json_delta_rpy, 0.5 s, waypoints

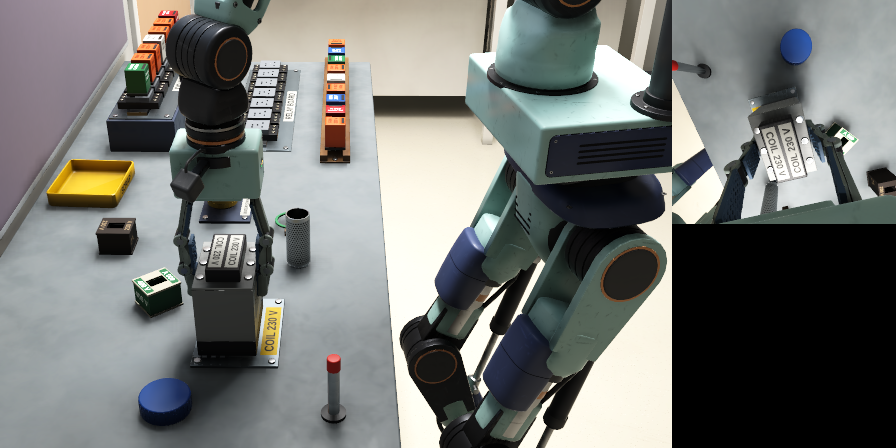R 486 181 875, -1 0 -100, 98 -20 -1, 69. Base. Camera 528 1031 1451, -17 -84 -51, -98 20 0

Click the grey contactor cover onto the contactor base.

{"arm": {"position": {"x": 0.9, "y": -0.2, "z": 2.0}, "rotation": {"roll": 0.0, "pitch": -0.2, "yaw": 0.0}, "grip": 0.40}, "base": {"forward": 0.1, "left": 0.0, "turn_left": 0.0}}
